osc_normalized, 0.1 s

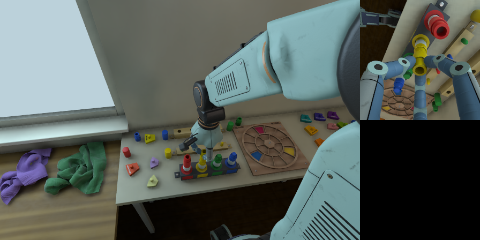R 289 -51 145, -2 -1 -100, 94 -33 -2, 15, tips 0 -16 146, 13 7 146, -14 8 146. Base. Camera 44 173 661, 59 -32 -74, -47 -88 0

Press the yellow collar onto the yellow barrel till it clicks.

[-0.001, -0.002, -0.014, 0.000, 0.000, 0.000, 1.00, 0.000, 0.000, 0.000, 0.000, 0.000, 0.000, 0.000, 0.000, 0.000, 0.000, 0.000, 0.000]
